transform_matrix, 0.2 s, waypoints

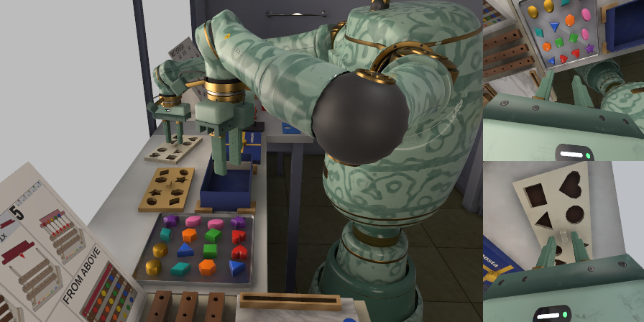R 594 -261 898, 1 -1 -100, 96 -27 1, 30. L 380 263 1070, 0 -1 -100, -51 -86 0, 36. Base. Camera 332 873 1367, 4 -90 -43, -100 -3 -1
right matrix: 0.272 0.962 0.006 0.594 0.962 -0.272 -0.007 -0.261 -0.005 0.007 -1.000 0.898; gripper: 0.030
left matrix: 0.861 -0.508 0.001 0.380 -0.508 -0.861 -0.006 0.263 0.004 0.004 -1.000 1.070; gripper: 0.036
base: 0.000 0.000 0.000

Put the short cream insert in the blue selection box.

right matrix: 0.272 0.962 0.002 0.594 0.962 -0.272 0.003 -0.261 0.003 0.001 -1.000 0.886; gripper: 0.000
left matrix: 0.861 -0.508 0.001 0.380 -0.508 -0.861 -0.006 0.262 0.004 0.005 -1.000 1.070
